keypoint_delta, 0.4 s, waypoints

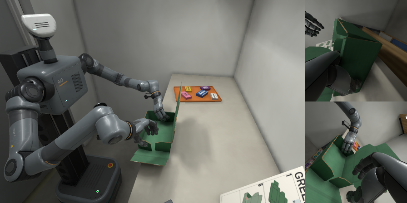R -34 477 473, 42 90 9, 32 -24 92, 40, tips 17 18 123, 26 75 125, 6 75 124, -15 75 120. L 62 604 774, 59 79 -16, 24 2 97, 4, tips 17 -43 122, 25 -63 124, 6 -63 124, -14 -63 120. Base. Camera 1483, -1 53 85, 100 3 0

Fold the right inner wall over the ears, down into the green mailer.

R464511386518495559534453542t500500500i500500500m500499500 L500500500499500495501500504t505472485i499513495m500509496r500505498 B500500500
